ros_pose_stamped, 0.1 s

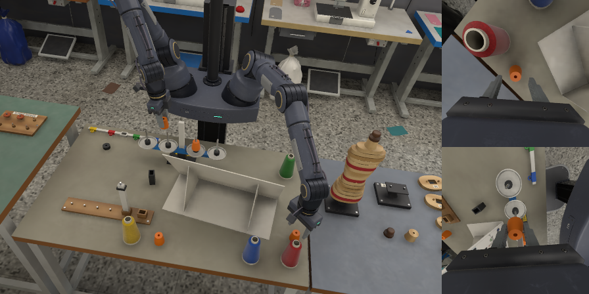R 320 -142 206, 2 13 -99, -99 15 0, 33. L 630 421 70, 0 0 -100, -71 -71 0, 58. Base. Camera 1326 177 1099, -71 -6 -70, -14 99 6
right_pose: {position: {x: 0.3200, y: -0.1418, z: 0.2064}, orientation: {x: -0.649, y: 0.758, z: 0.044, w: 0.050}}
right_gripper: {position: 0.0334}
left_pose: {position: {x: 0.6297, y: 0.4207, z: 0.0696}, orientation: {x: 0.923, y: -0.384, z: 0.001, w: 0.002}}
left_gripper: {position: 0.0578}
base: {forward: 0.0000, left: 0.0000, turn_left: 0.000}

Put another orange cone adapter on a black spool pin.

right_pose: {position: {x: 0.3211, y: -0.1304, z: 0.1933}, orientation: {x: -0.691, y: 0.720, z: 0.046, w: 0.051}}
right_gripper: {position: 0.0231}
left_pose: {position: {x: 0.6297, y: 0.4206, z: 0.0695}, orientation: {x: 0.923, y: -0.384, z: 0.001, w: 0.002}}
base: {forward: 0.0002, left: 0.0002, turn_left: 0.000}
